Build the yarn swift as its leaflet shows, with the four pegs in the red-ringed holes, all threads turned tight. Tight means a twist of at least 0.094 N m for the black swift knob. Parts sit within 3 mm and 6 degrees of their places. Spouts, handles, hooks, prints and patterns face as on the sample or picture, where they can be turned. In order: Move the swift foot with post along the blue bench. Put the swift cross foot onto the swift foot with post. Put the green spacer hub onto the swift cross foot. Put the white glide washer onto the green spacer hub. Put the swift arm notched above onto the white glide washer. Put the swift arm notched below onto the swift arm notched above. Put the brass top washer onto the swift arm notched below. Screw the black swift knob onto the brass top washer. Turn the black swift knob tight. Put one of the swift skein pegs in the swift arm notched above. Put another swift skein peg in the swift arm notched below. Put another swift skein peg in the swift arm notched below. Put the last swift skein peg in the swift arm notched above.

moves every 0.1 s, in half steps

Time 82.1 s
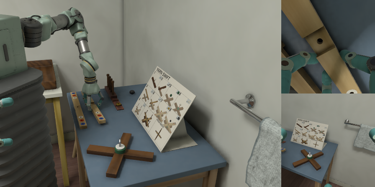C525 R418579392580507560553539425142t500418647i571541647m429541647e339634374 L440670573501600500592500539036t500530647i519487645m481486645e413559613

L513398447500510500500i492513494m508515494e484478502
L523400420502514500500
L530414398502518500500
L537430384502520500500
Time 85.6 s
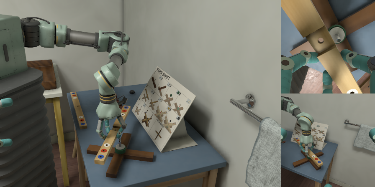C525 R418579392580507560553539425142t500418647i571541647m429541647e338634375 L474649475503600501598498482036t500531647i520488645m481487645e477574542

L512506483
L520510472500498498500t500478491
L525510467
L522510472500498498500
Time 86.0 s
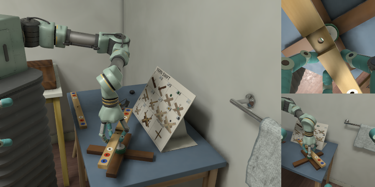C525 R418579392580507560553539425142t500418647i571541647m429541647e338634375 L477651470503600501598497483036t500531647i520488645m481487645e478575538

L515510480
L506512490
L501512498
hold
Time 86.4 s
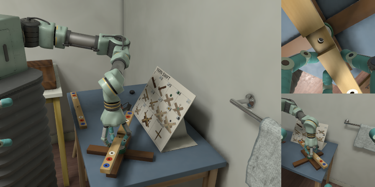C525 R418579392580507560553539425142t500418647i571541647m429541647e338634375 L479654468503600501598497483036t500531647i520488645m481487645e478577536

hold
hold
hold
L498510500
L498522500
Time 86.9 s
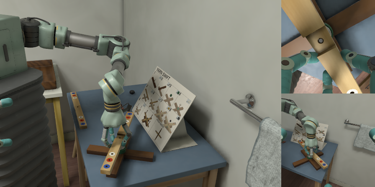C525 R418579392580507560553539425142t500418647i571541647m429541647e338634375 L479655468503600501598497483036t500531647i520488645m481487645e478577536

L498530500
L499532502
L499528502
L499524502t500483494i494507497m505507497
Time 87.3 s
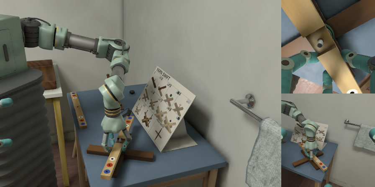C525 R418579392580507560553539425142t500418647i571541647m429541647e338634375 L479661468503600501598497483036t500531647i520488645m481487645e477581535

Lt500494498i499504499m501504499
Lt500501500i501500500m499500500
Lt500502500i502500500m498500500
Lt500503500i503499500m497499500
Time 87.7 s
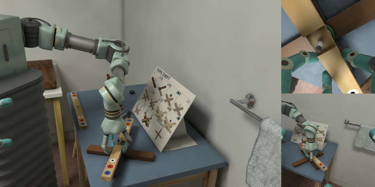C525 R418579392580507560553539425142t500418647i571541647m429541647e338634375 L479662468503600501598497483040t500534647i521486645m480486645e477582535

Lt500503500i504499500m496498500
Lt500507500i511495501m489495501
L498498500t500504500
Lt500501500m492497501
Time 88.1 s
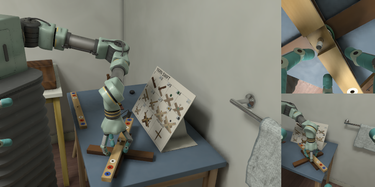C525 R418579392580507560553539425142t500418647i571541647m429541647e338634375 L479662468504600501598497483058t500540647i531482646m470482646e477582535

hold
hold
hold
L499480502t500502499i504498500m497498500
L499462502
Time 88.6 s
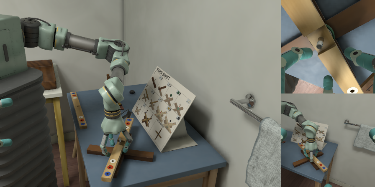C525 R418579392580507560553539425142t500418647i571541647m429541647e338634375 L479661468503600501598497483063t500540647i534481646m466480646e477582535

L494436510505498497500t500502500
L488422517513496493500
L480432534524494488500
L473452548533494483500
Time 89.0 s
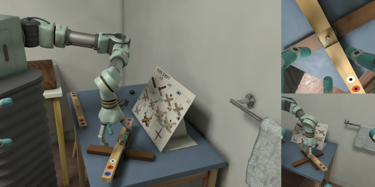C525 R418579392580507560553539425142t500418647i571541647m429541647e338634375 L477650472508599509599494485066t500541647i536480646m465479646e479574534

L470470559538492480500
L470480567540490480500
L470484576543488481500
L470488584544488485500
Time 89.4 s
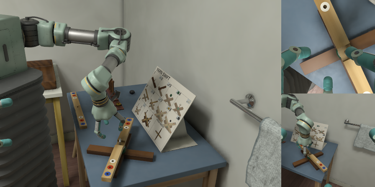C525 R418579391580507560553539425142t500418647i571541647m429541647e338634375 L472647483517593532598486488066t500541647i536479646m465479646e480568528

L472490592543488489500
L472492600542486494500
L474492610539484498500
L475494615534482504500
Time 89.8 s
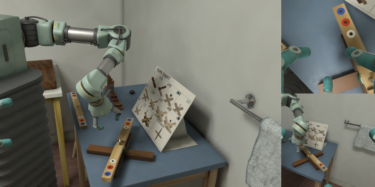C525 R418579391580507560553539425142t500418647i571541647m429541647e338634375 L468645500517582554599485492066t500541647i536479646m465479646e480565526

L477496623527480510500
L478498627520478515500
L477498632513478519500
L477498632506478523500
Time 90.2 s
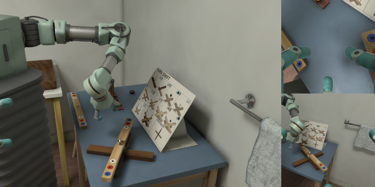C525 R418579391580507560553539425142t500418647i571541647m429541647e338634375 L464645521503577564600494503066t500541647i536479646m465479646e479564539

L474500632500478525500
L469502630498476523500
L462504627491476521500
L454504621486478518500
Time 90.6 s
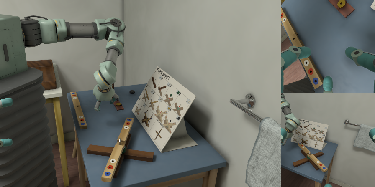C525 R418579392580507560553539425142t500418647i571541647m429541647e338634375 L458645542484578561598507516066t500541647i536479646m465479646e472563563

L444504613477480514500
L436506605471480509500
L429508594466482502500
L422508584462484497500
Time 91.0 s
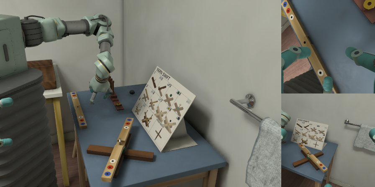C525 R418579392580507560553539425142t500418647i571541647m429541647e338634375 L448647559474585545596516525066t500541647i536480646m465479646e453563590

L419508572461486491500
L415508565459486486500e302502614
L413510555462488481500e293494594
L412512551463488476500e282490569
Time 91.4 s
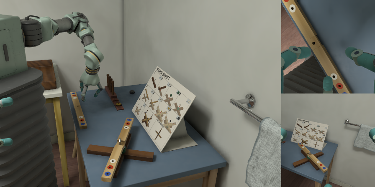C525 R418579392580507560553539425142t500418647i571541647m429541647e339634374 L434650569479595522595515528066t500541647i536480646m465479646e421564610

L410514545466490473500e269494548
L411520541468490471500e267492524
L420526533474492469500e284500501
L432534525479494472500
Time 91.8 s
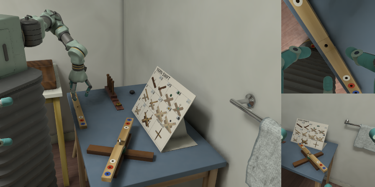C525 R418579392580507560553539425142t500418647i571541647m429541647e339634374 L421654575494600504595504532066t500541647i536479646m465479646e383563616

L456538513487496481500
L477534506493498489500
L492524502
hold
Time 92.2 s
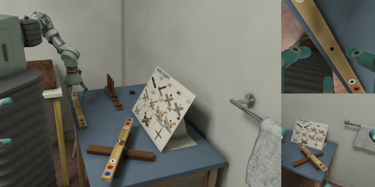C525 R418579392580507560553539425142t500418647i571541647m429541647e339634374 L417659576500600500595500532066t500541647i536479646m465479646e369566614

hold
hold
hold
hold
hold
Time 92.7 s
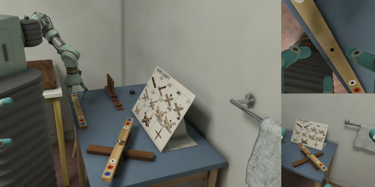C525 R418579392580507560553539425142t500418647i571541647m429541647e339634374 L417659576500600500595500533066t500541647i536479646m465479646e369566614

L498514499
L498530499
L500550498
L500558500
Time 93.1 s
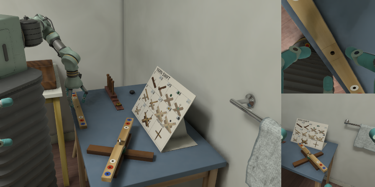C525 R418579392580507560553539425142t500418647i571541647m429541647e339634374 L417665576500600500595500532066t500541647i536479646m465479646e370569614

L498554500
L498540500
L498522500
hold
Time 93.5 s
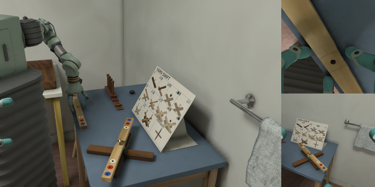C525 R418579392580507560553539425142t500418647i571541647m429541647e339634374 L417672576500600500595500532066t500541647i536479646m465479646e372574613

hold
Lt500495500i497502500m503502500
Lt500488500i490506500m510506500
Lt500487499m510506500
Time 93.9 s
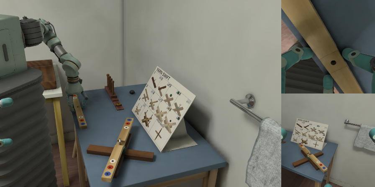C525 R418579392580507560553539425142t500418647i571541647m429541647e339634374 L417672576500600500595500532052t500533647i530483646m471483646e372575613

Lt500494500i491505500m509505500
Lt500501500i501500500m504503500
Lt500497499i498501499m502502499
Lt500491497i492505497m507505497
Lt500486496i485509495m514509494
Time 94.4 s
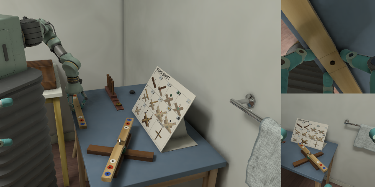C525 R418579392580507560553539425142t500418647i571541647m429541647e339634374 L417672576500600500595500532045t500531647i526484646m475485646e372575613

Lt500485495i484510494m516510493
L498498499t500485495m514511494
Lt500484495i490510495m511510495
Lt500485495m509511495
Li492510496
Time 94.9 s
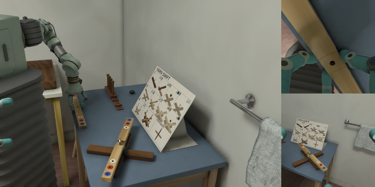C525 R418579392580507560553539425142t500418647i571541647m429541647e339634374 L417672576500600500595500532038t500530647i521486645m480485645e372575613

L498498500
hold
L498490500i492511495m508512495
L498474500e494488500
L507448504500502500500e495468503
L523418509500504500500i493511496m508512495
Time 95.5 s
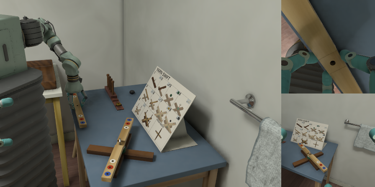C525 R418579392580507560553539425142t500418647i571541647m429541647e339634374 L417669576500600500595500532038t500530647i521486645m480486645e371573613

L542398512500510500500i489508495m512509495
L562390507500518500500
L574396498500526500500
L581404486500532500500e566454508
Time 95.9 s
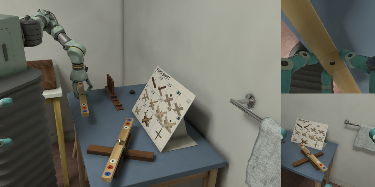C525 R418579392580507560553539425142t500418647i571541647m429541647e339634374 L426652577500600500597500524036t500530647i519486645m481485645e377561615

L580414476500536500500e574468506
L579422468500540500500i492509495m509511494e581480502
L572430459500542500500
L569438454500544498500
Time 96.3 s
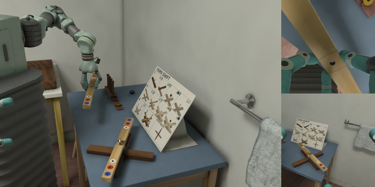C525 R418579392580507560553539425142t500418647i571541647m429541647e339634374 L440639573500600500600500503036t500530647i519486644m481485645e390557616

L565446447500544498500
L560452444500544498500
L557458438500544500500
L552462435502546500500
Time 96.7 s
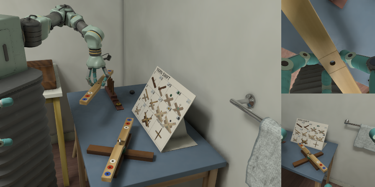C525 R418579392580507560553539425142t500418647i571541647m429541647e339634374 L451631564500600500597500478036t500530647i519486644m481486645e404556615

L549466432502546500500
L546470429500546498500
L544474427500546500500i493510496m508512495
L539476424500546500500
